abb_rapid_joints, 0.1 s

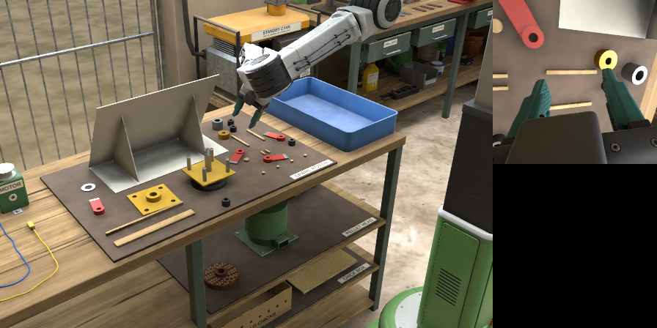R joints -90 72 111 122 -40 -75 -151, 684 179 119, 35 21 -91, 87 28 40, 60. Torso joints 581. Base. Camera -628 1198 903, 68 -53 -50, -62 -78 -1
MoveAbsJ [-89.8,71.9,110.7,122.4,-40.4,-75.2,-151.0], vmax, fine, tool0;
g_MoveTo 60.1;
Set_torso [581.2];
Set_base [0.0,0.0,0.0];

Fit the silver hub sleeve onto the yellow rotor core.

MoveAbsJ [-76.7,70.1,108.0,113.2,-40.9,-81.1,-147.7], vmax, fine, tool0;
Set_torso [580.1];
Set_base [0.0,-0.1,0.0];
